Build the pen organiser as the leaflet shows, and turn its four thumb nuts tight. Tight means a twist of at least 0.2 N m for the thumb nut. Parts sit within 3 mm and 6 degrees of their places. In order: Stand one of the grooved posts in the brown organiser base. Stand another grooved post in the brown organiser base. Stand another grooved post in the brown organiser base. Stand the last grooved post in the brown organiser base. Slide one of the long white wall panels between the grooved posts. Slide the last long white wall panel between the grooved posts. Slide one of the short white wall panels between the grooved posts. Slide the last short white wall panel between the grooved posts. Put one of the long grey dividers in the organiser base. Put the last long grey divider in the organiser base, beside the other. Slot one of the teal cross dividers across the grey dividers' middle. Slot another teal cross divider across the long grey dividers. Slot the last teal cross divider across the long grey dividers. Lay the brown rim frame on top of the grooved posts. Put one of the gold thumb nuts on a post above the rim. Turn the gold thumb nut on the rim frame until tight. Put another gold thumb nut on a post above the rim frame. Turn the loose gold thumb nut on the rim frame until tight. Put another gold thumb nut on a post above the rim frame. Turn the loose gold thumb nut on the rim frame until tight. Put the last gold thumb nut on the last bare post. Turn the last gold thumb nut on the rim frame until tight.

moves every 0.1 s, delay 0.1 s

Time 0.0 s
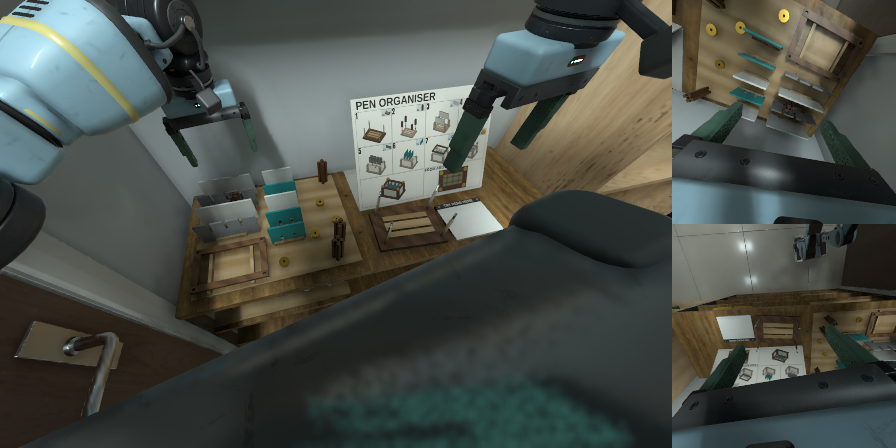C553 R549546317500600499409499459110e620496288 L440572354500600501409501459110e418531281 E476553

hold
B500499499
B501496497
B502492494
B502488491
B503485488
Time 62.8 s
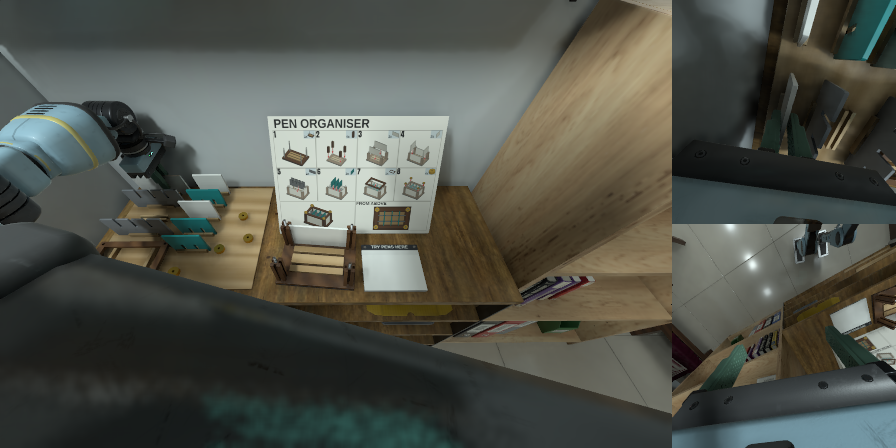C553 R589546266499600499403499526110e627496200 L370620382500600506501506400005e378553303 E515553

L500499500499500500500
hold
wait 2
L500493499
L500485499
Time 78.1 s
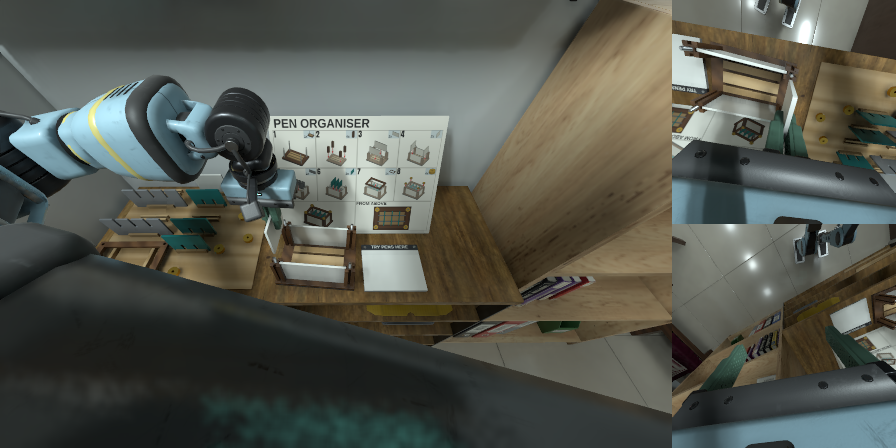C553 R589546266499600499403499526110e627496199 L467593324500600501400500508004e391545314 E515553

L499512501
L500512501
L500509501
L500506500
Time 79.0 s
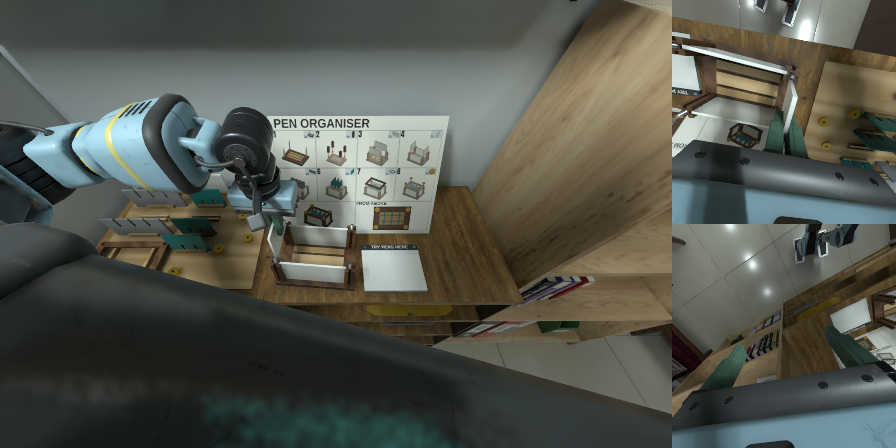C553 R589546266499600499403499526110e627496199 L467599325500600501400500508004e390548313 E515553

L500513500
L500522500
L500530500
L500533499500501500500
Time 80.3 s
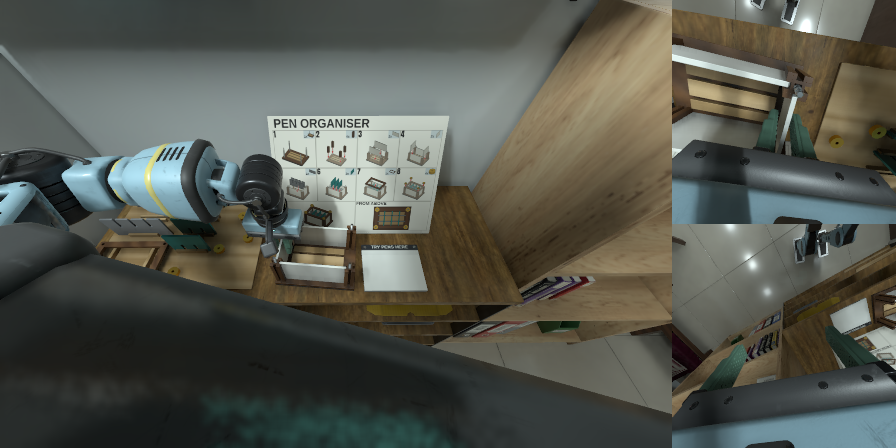C553 R589546266499600499403499526110e627496199 L466618325500600500400500509018e391557312 E515553

L500472500e498484502
L499462502500499499510
L493466508500494500500
L486477513500489500500
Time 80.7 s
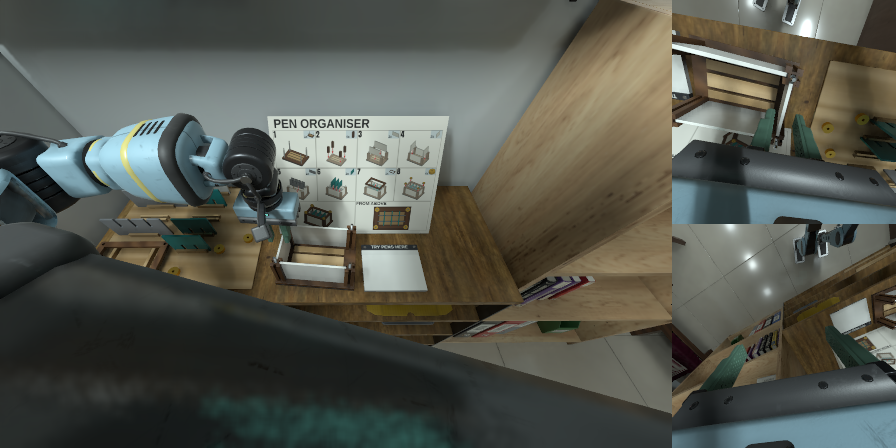C553 R589546266499600499403499526110e627496200 L466605325501600501400501507028e390551312 E515553

L480488518500485500500
L477497520501483500500
L477500521501482500500
L476501521500482499500
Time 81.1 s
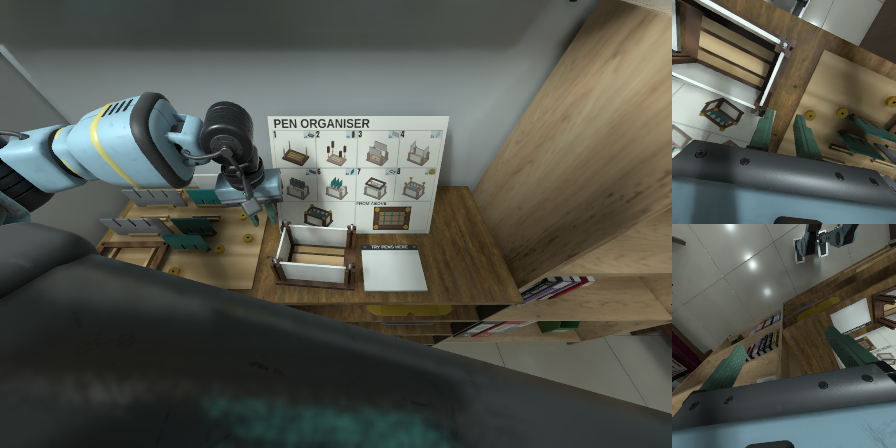C553 R589546266499600499403499526110e627496200 L457601333501600502401501483028e384548309 E515553

L476502521500482499500
L476502522501482500500
L476501522501482500500
L476501522501482500500
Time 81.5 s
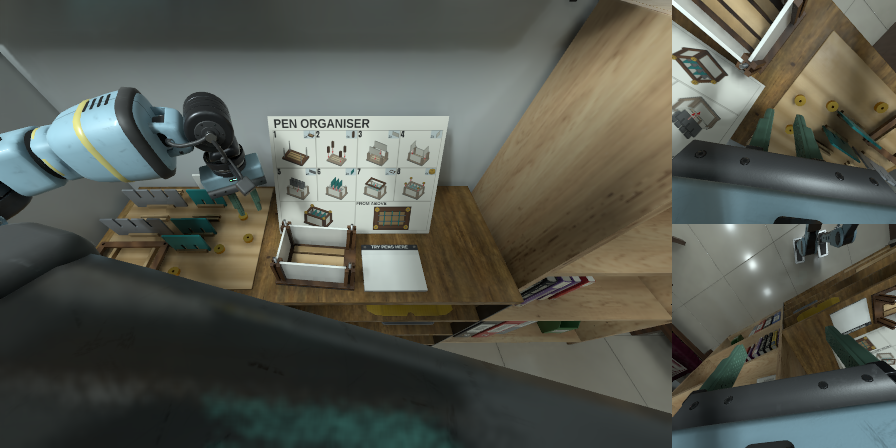C553 R589546266499600499403499526110e627496200 L446601343501600502410502457028e379548304 E515553

L476501522501482500500
L476501522501482500500
L476501521501482500500
L476501521501482499500e496495497
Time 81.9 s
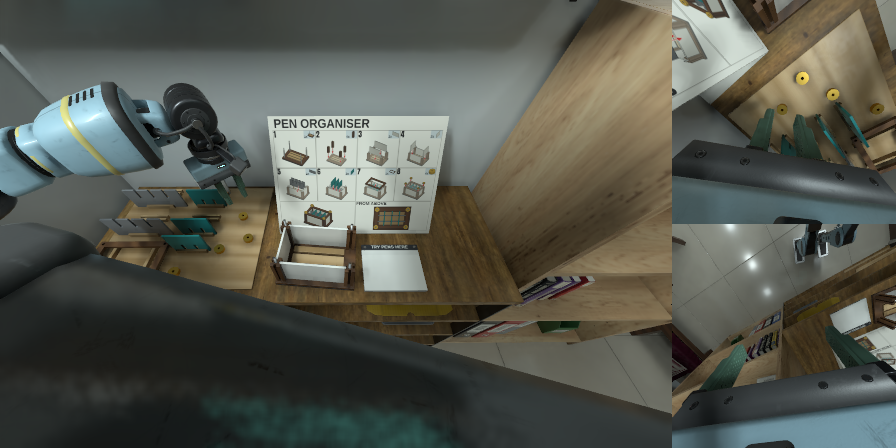C553 R589546266499600499403499526110e627496200 L436602353501600503425503434028e376548302 E515553

L476501522501481499500e497496498
L475501522501481500500
L476501522501482500500
L476501522500482500500
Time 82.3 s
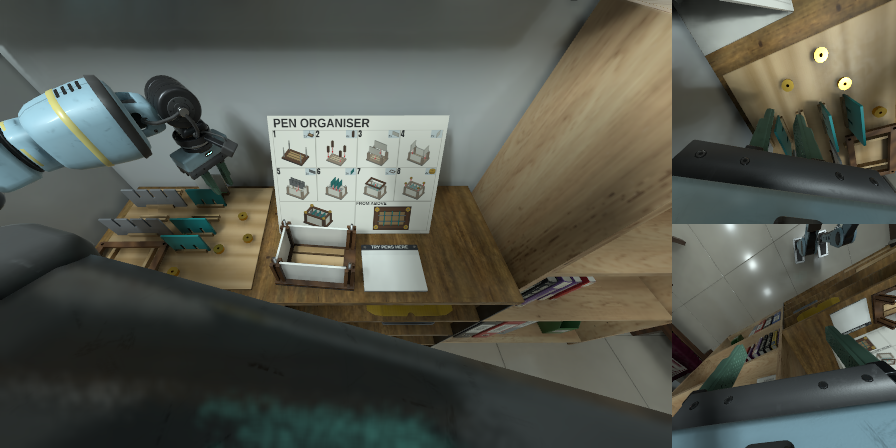C553 R589545266499600499403499526110e627496199 L425602362501600505447505415028e375546300 E515553

L476501521500482500500
L476501521501482500500
L476501522501482500500
L476501522501482500500
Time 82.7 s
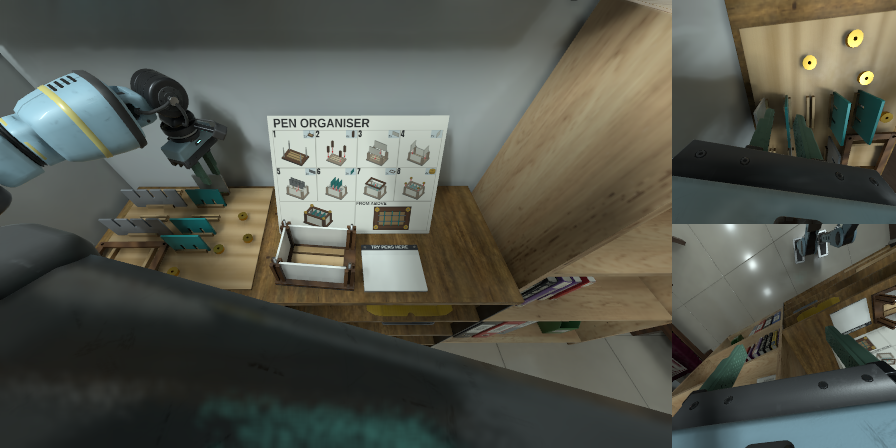C553 R589545266499600499403499526110e627496199 L414602371501600505473505404028e376547301 E515553

L478501520501483500500
L480501518501485500500
L485501513501490500500
L491500508501494500500
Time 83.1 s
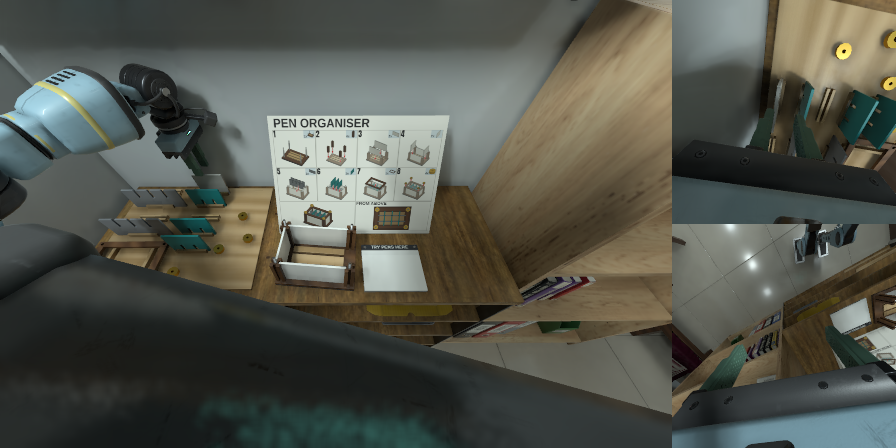C553 R589545266499600499403499526110e627496199 L405603380500600506497506400028e378547304 E515553

L496500504
L499501501500499500500
hold
hold
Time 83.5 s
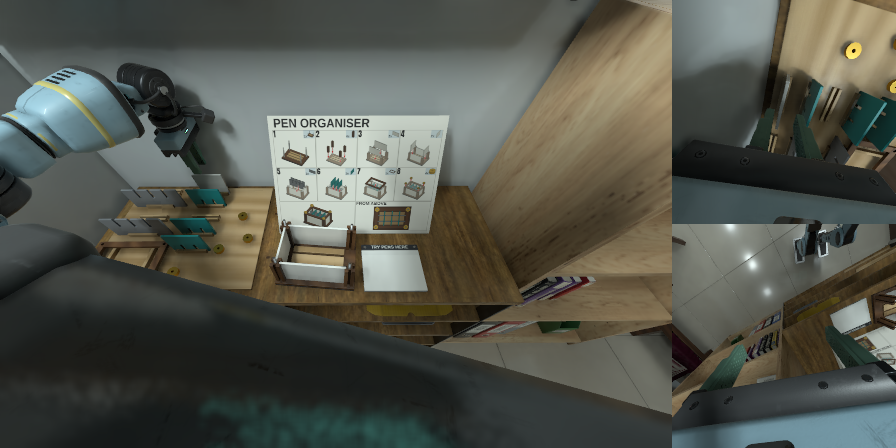C553 R589545266499600499403499526110e627496199 L403603381500600506501506400028e379547305 E515553

hold
L500505500
L500511500
L500519501
L501525502
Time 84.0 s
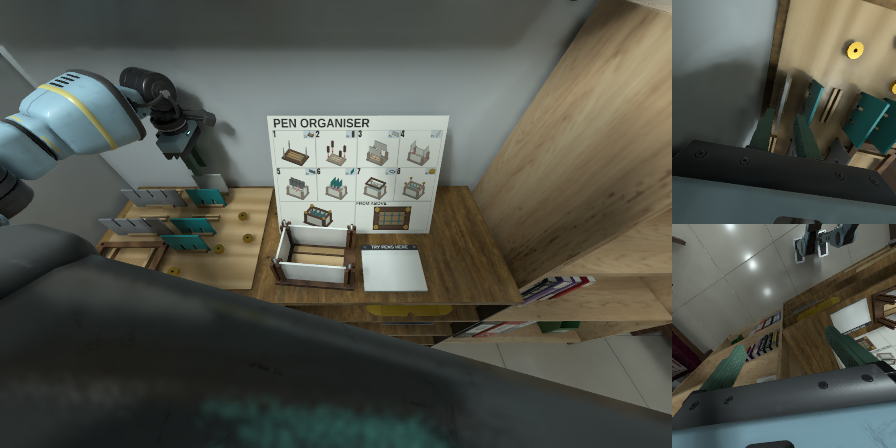C553 R589545266499600499403499526110e627496199 L403605381500600506501506400028e379548305 E515553

L501527501
L500524501
L500519501
L500513501
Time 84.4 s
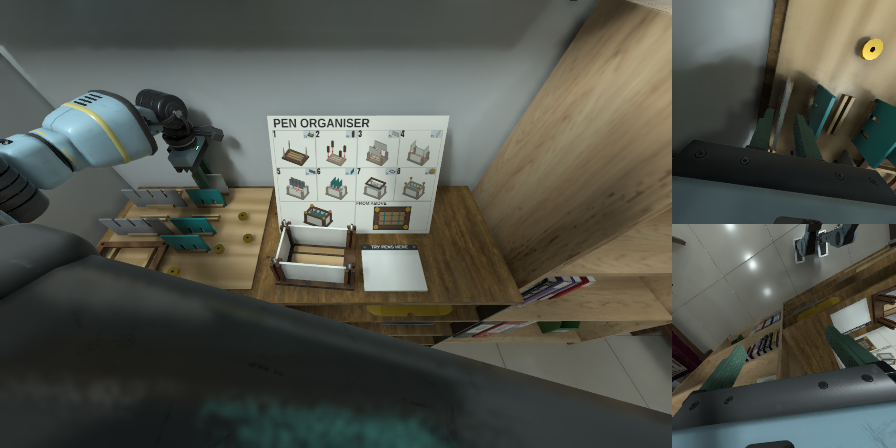C553 R589545266499600499403499526110e627496199 L403616382500600506501506400028e381552306 E515553

hold
L500502500500499500472
hold
hold
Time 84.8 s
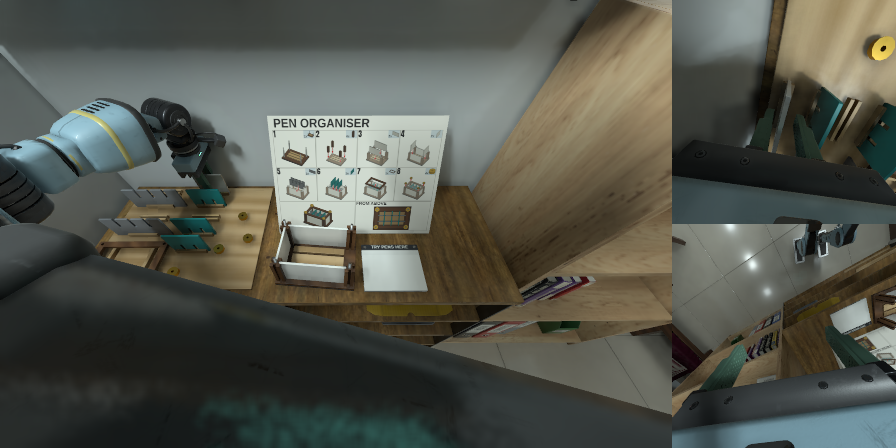C553 R589545266499600499403499526110e627496199 L403619382500600507501507400027e381553305 E515553

hold
hold
hold
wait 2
L500493499
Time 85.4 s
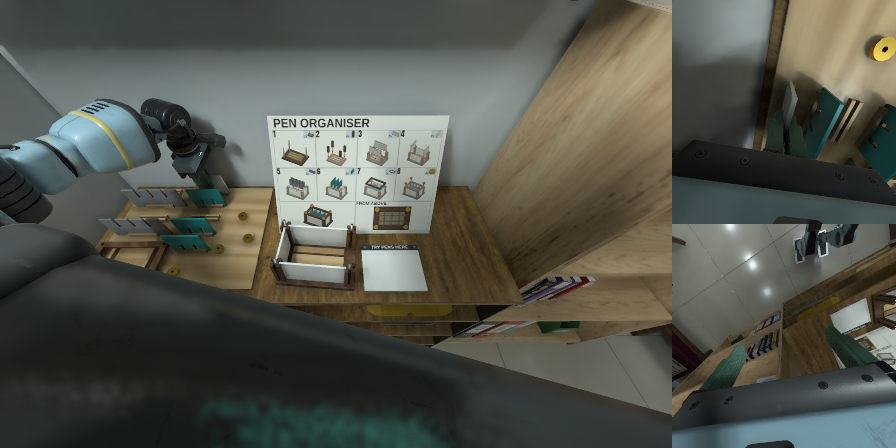C553 R589545266499600499403499526110e627496199 L403619382500600508501508400004e381553305 E515553

L500485499
L500470498
L500458498e496482499
L502452497
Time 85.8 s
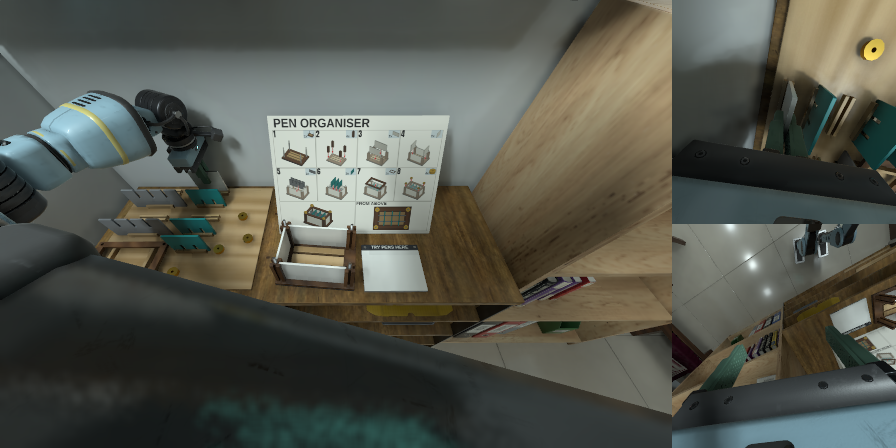C553 R589545266499600499403499526110e627496199 L403613382500600507501507400004e380551305 E515553

L505451495499501500500
L514464489499507501500
L526478484500513501500
L534491480499517500500
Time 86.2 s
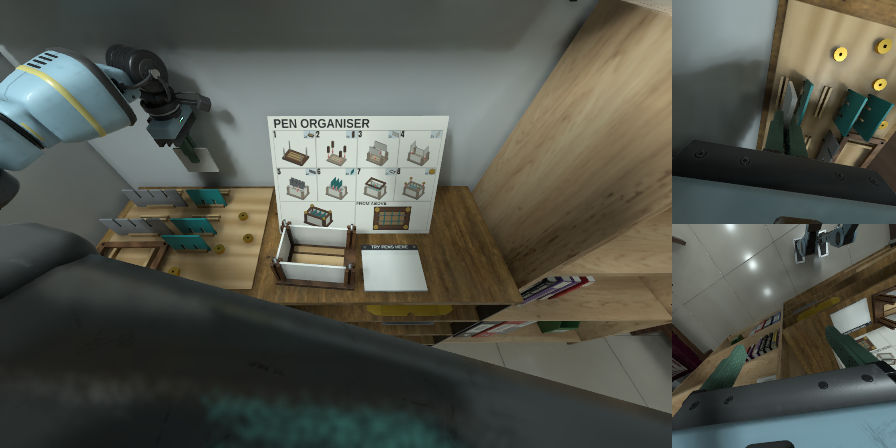C553 R589546266499600499403499526110e627496200 L406594379500600506497506400004e378544304 E515553

L538497478499518500500
L540500477499518500500
L540500477499518500500
L540499477499518500500
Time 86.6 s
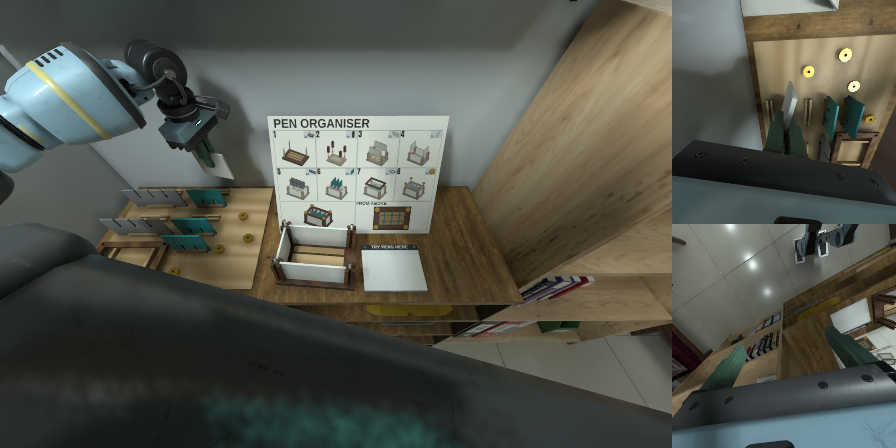C553 R589546266499600499403499526110e627496199 L422591369500600506471506405004e378544304 E515553

L540499477499518500500e509497508
L539499478499518500500
L539499478499518500500
L540500477499519500500
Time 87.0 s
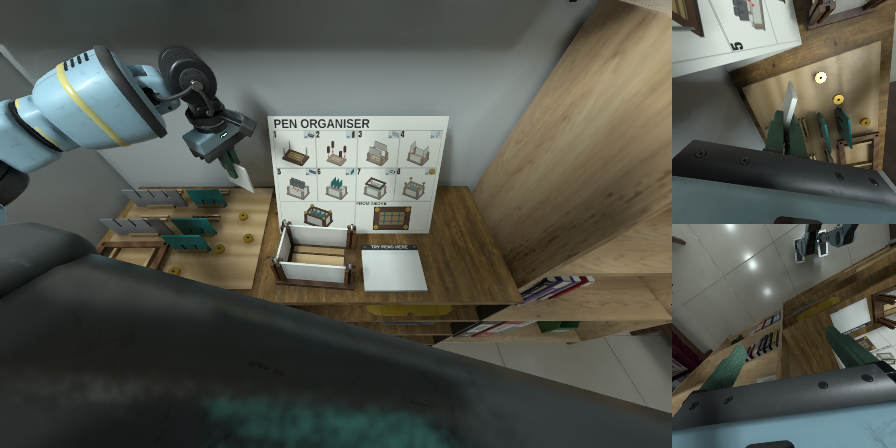C553 R589546267499600499403499526110e627496200 L440591360501600505445505416004e381544307 E515553

L540499477500519500500
L539499477500518500500
L539499477499518501500
L540499478499518501500
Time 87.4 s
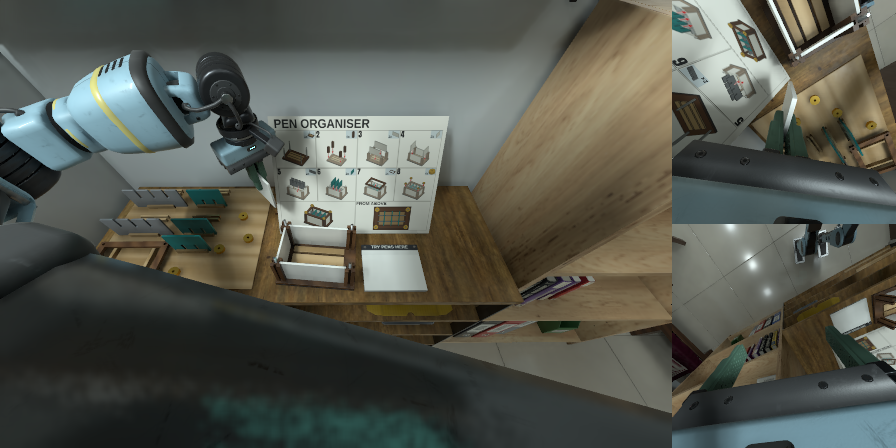C553 R589546267499600499403499526110e627496200 L458591349502600504424504435004e388545312 E515553

L540499478499518500500e526498515
L539499477499518500500
L539499477499518500500
L539499477499518500500
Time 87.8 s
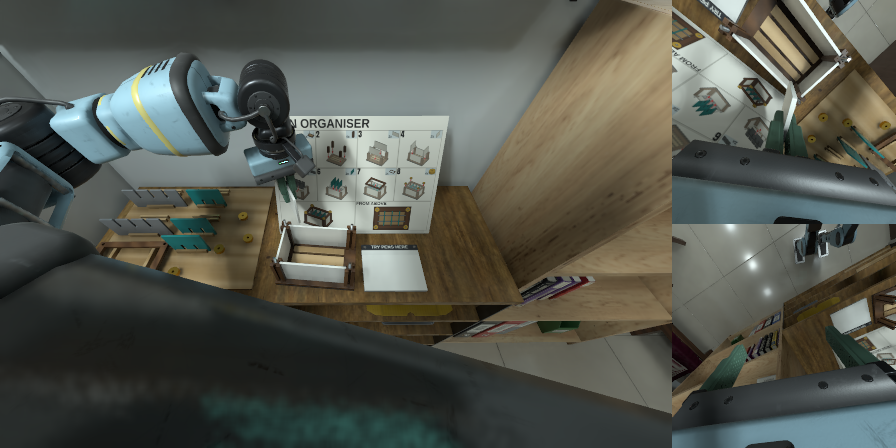C553 R589546266499600499403499526110e627496200 L475590339501600503409502459004e400544319 E515553

L539499477500518500500
L539499478500518500500
L539499478499518500500
L536500479499517501500
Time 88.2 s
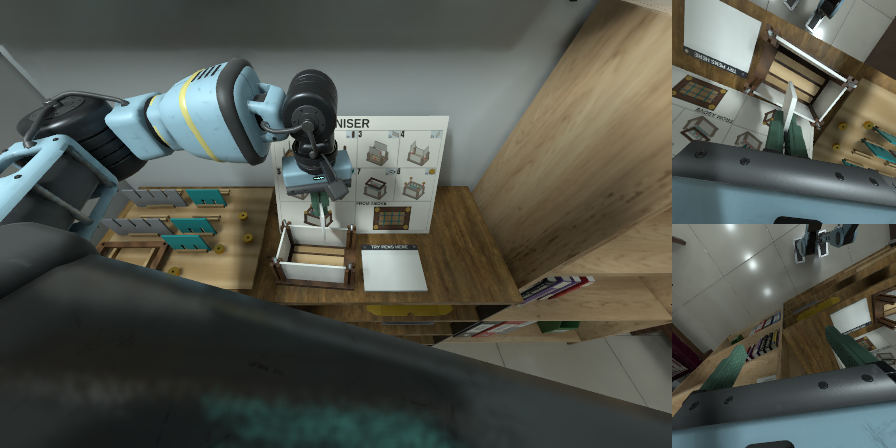C553 R589546266499600499403499526110e627496200 L493590329501600502401501486004e416545324 E515553

L531501482500515501500
L520505488500510500500
L510509494500504499500
L503507499
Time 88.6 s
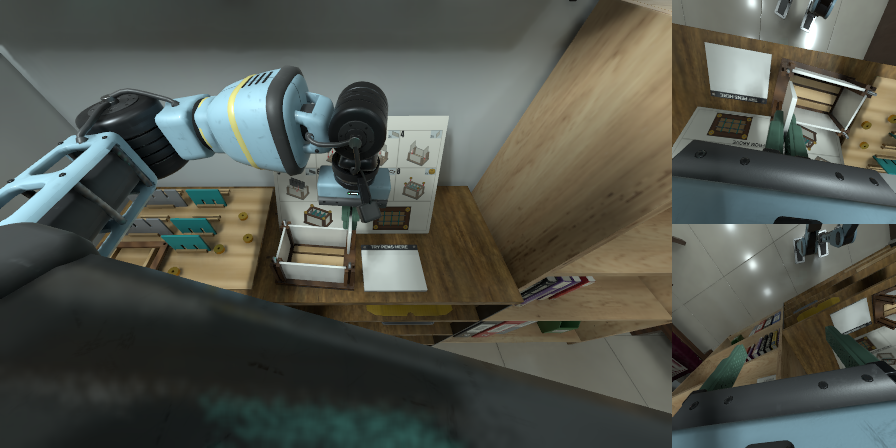C553 R589546266499600499403499526110e626496200 L506591321500600501400500507004e429545326 E515553

L500503500
hold
hold
hold
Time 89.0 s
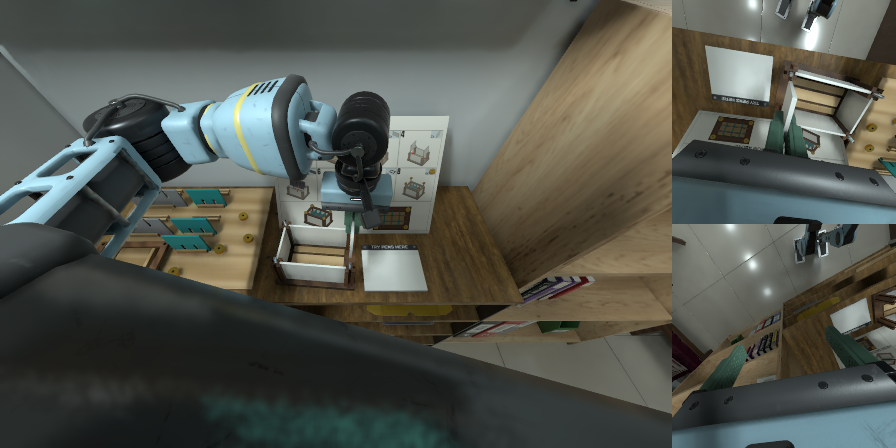C553 R589546266499600499403499526110e627496200 L507593321501600501400501508004e430546326 E515553

L500505500500501500500
L500511500
L499514499500501500500e499503500
L499512499
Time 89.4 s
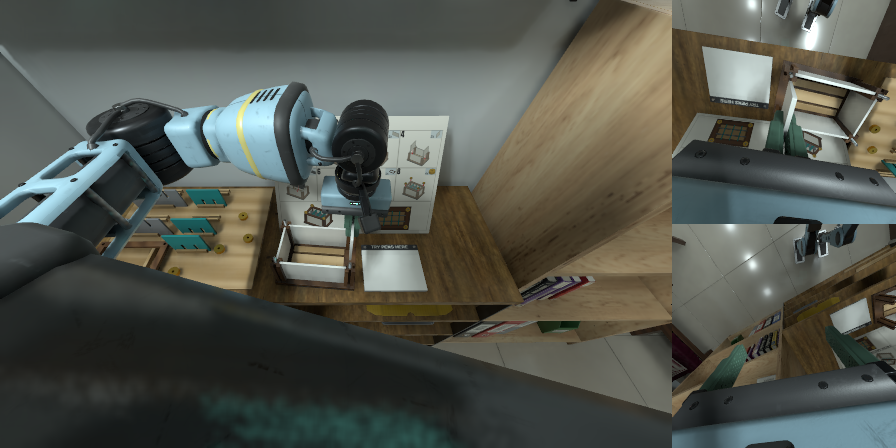C553 R589546266499600499403499526110e627496199 L507596321501600501400501509004e430548326 E515553

L500509500
L500506500
hold
L500501500
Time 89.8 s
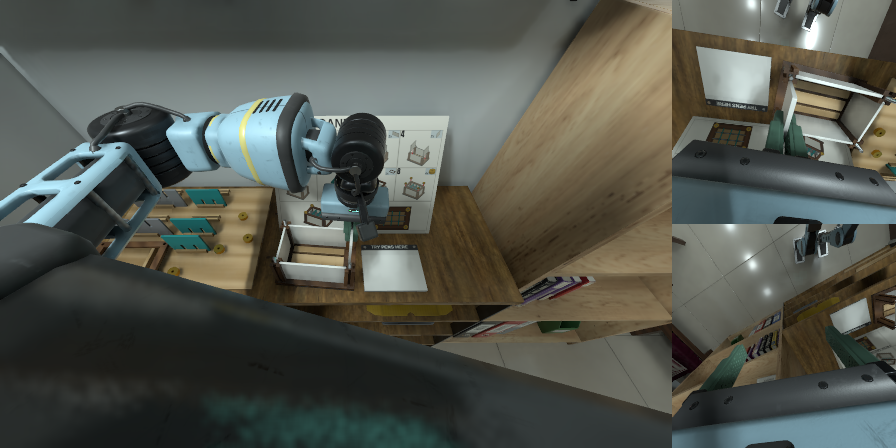C553 R589546266499600499403499526110e627496199 L506599321501600501400501509004e429549326 E515553

hold
hold
L500506500
L500513500
L500523500
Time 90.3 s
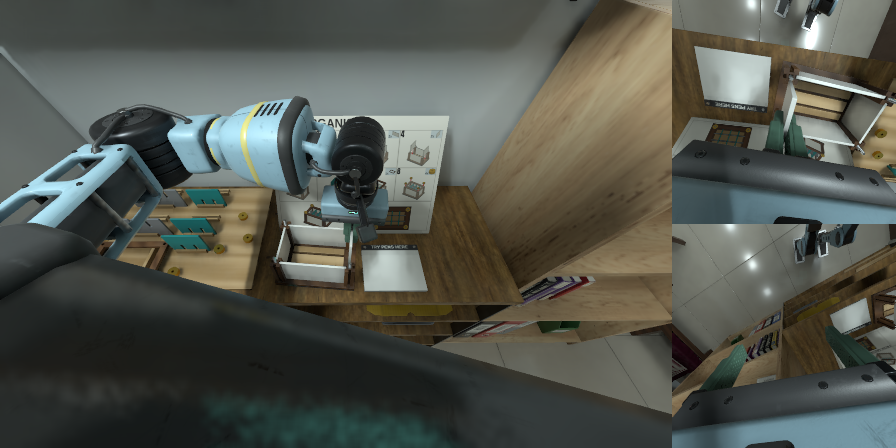C553 R589546266499600499403499526110e627496199 L506601321501600501400501509004e429549326 E515553

L500530500
L500532500500499500500
L500529500
L500521500
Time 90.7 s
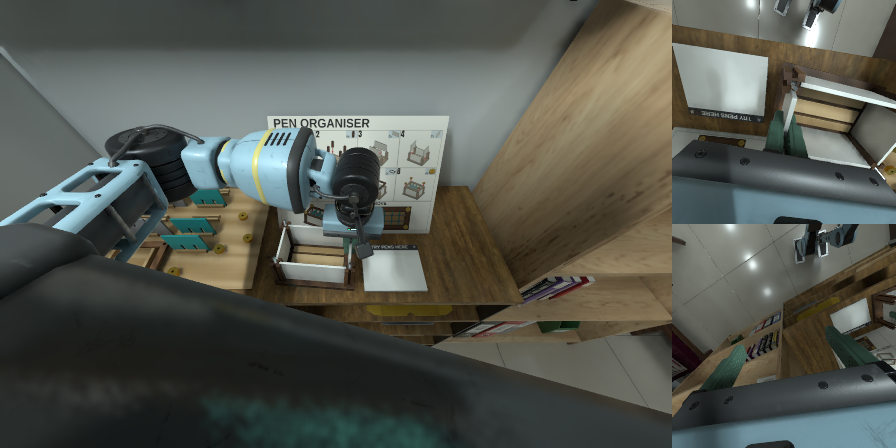C553 R589546266499600499403499526110e627496199 L506614321500600501400500508004e429556325 E515553

L500512499500500500514
L500505500
hold
hold
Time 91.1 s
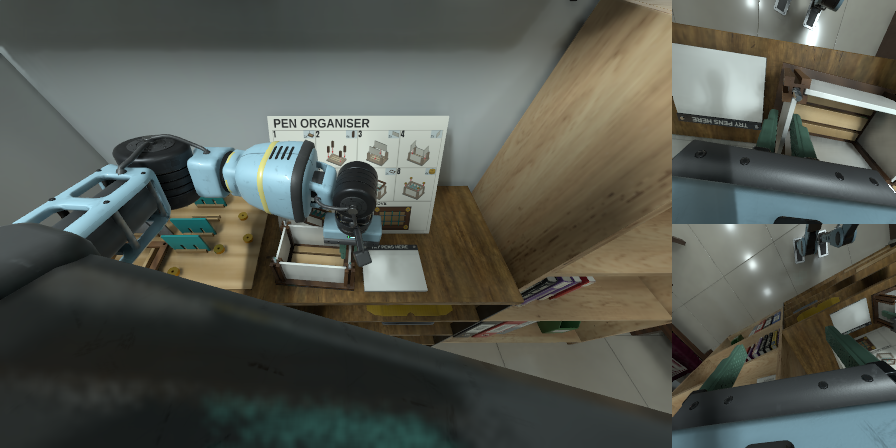C553 R589546266499600499403499526110e627496199 L506619321501600501400500508018e429559324 E515553

L500498500
L500493500
L500485500
L500472500
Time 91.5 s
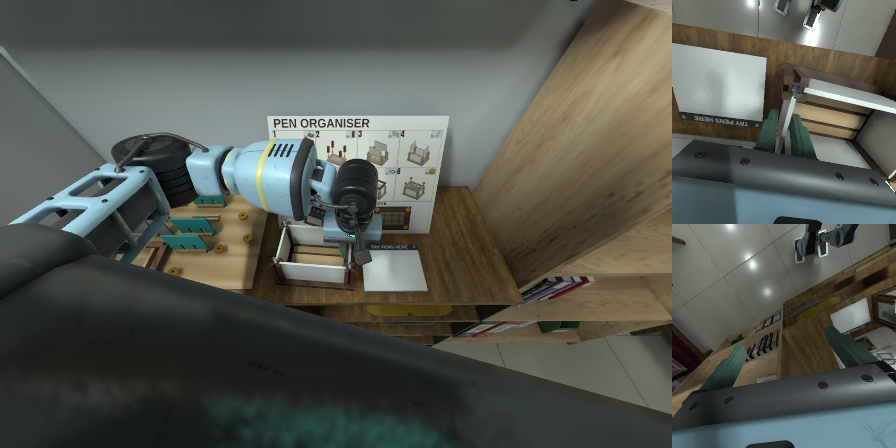C553 R589546266499600499403499526110e627496199 L506617321501600501400501508018e429558324 E515553

L497462501500499500510
L484466503500494500500
L470476505500489500500
L458487507500485500500
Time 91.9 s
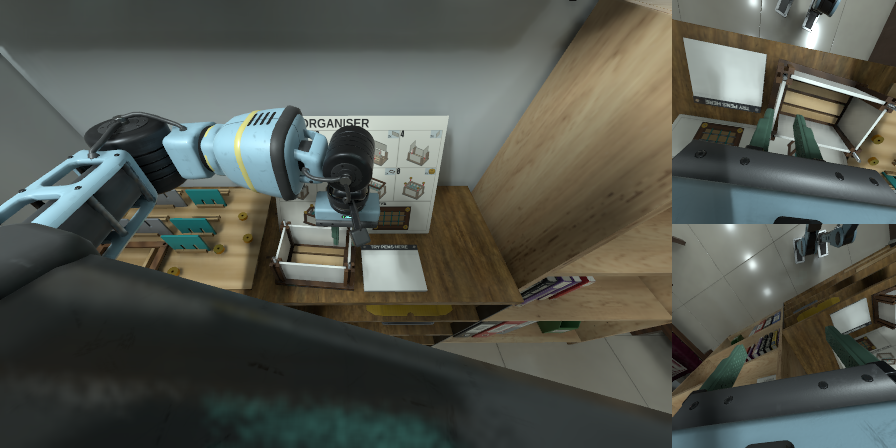C553 R589546266499600499403499526110e626496199 L501603322501600501400501502028e426552325 E515553

L451496509499483500500
L448500509499482501500
L448500508500482501500
L449500508500482500500
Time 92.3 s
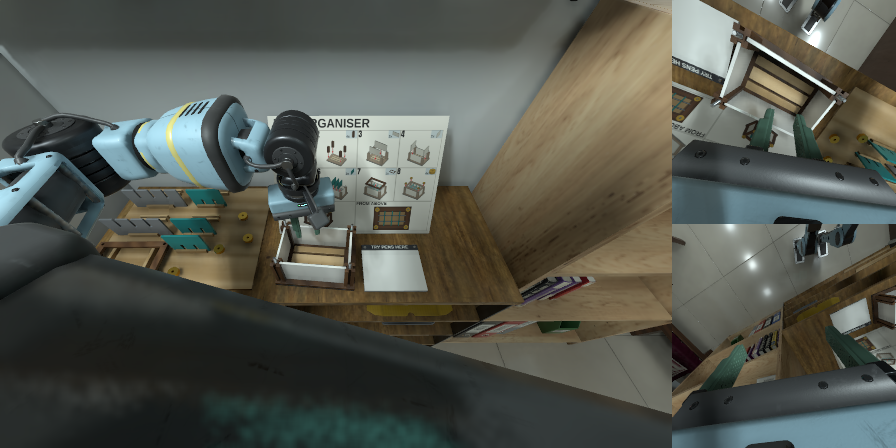C553 R589546266499600499403499526110e627496199 L480600325501600501403501476028e406550321 E515553

L449500509500482500500e454493475
L448500509500482501500
L448500509499482501500
L449500509499481500500
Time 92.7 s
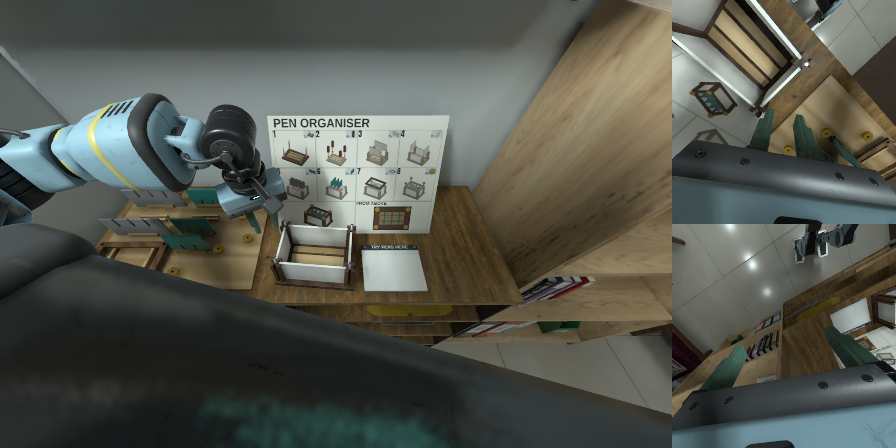C553 R589545266499600499403499526110e627496199 L457600329500600501413501451028e385548309 E515553

L449500509500482500500
L449500508500482501500
L449500508500482501500
L448500509500482500500
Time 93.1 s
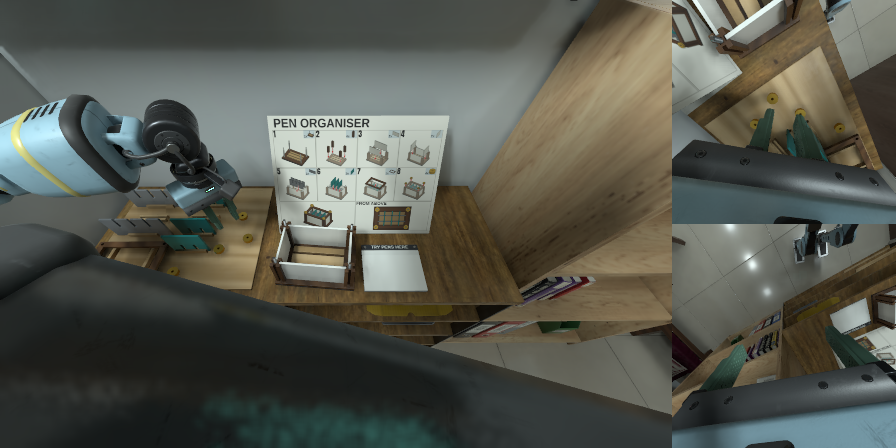C553 R589545266499600499403499526110e627496199 L434600333500600500430501428028e370546295 E515553

L448500509500482500500
L449500509500482501500
L449500509500482501500
L448500509500482501500
